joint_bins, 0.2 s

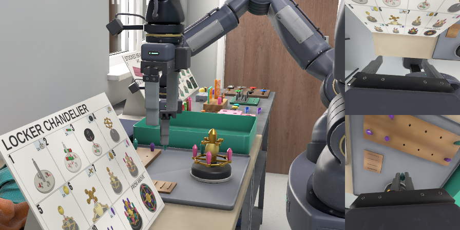R joints -3 43 8 89 -31 55 5, 522 -153 101, 1 0 -100, 39 -92 0, 12. L joints -1 6 0 99 -21 76 7, 400 280 281, 0 0 -100, 0 -100 0, 110. Torso joints 513. Base. Camera 167 1071 461, 26 -94 -22, -96 -27 2

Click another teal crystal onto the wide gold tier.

119 109 127 160 128 120 145 0 128 128 128 128 128 128 128 255 128 128 128 128
